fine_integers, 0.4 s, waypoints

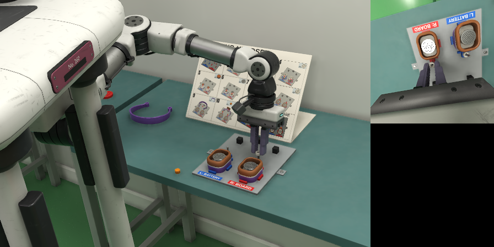R 494 -394 797, -16 6 -98, 32 95 0, 14. Base. Camera -642 -601 1546, 82 29 -49, 27 -96 -10
49397,-39403,79737,-4874,-29286,-444,1366,0,0,0

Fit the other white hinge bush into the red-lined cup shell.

49392,-39455,78699,-4876,-29286,-449,1079,-31,-30,-1
